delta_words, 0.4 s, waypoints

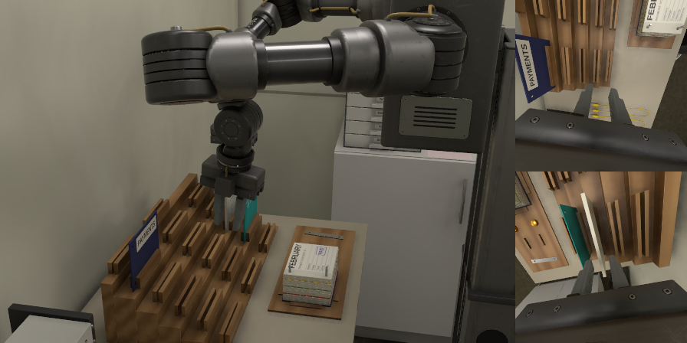R -59 638 1564, 0 100 0, -98 0 20, 28. L -57 571 1136, -11 99 10, 92 14 -36, 29. Base. Camera 830, 0 38 92, 100 0 0

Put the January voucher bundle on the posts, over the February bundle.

R right 3 down 30 near 2 tipaway 0 L right 0 B500500500
